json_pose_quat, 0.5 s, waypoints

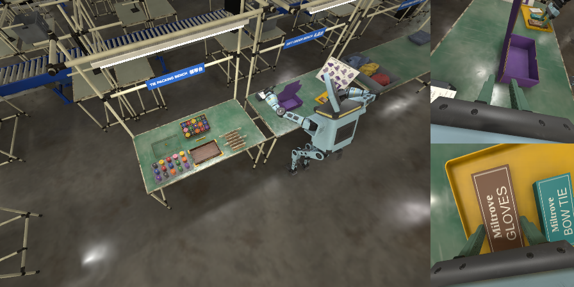R 394 -457 824, 26 5 -96, 17 -99 0, 69. L 665 210 1006, -1 -77 -63, -100 0 2, 30. Base. Camera -491 1517 2548, 48 -19 -85, -43 -90 -4
{"right": {"position": [0.394, -0.457, 0.824], "rotation": [0.011, -0.987, -0.083, -0.135], "gripper": 0.069}, "left": {"position": [0.665, 0.210, 1.006], "rotation": [0.307, 0.643, -0.635, 0.298], "gripper": 0.030}, "base": [0.000, 0.000, 0.000]}

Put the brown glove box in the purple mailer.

{"right": {"position": [0.401, -0.442, 0.866], "rotation": [0.016, -0.984, -0.112, -0.134], "gripper": 0.067}}
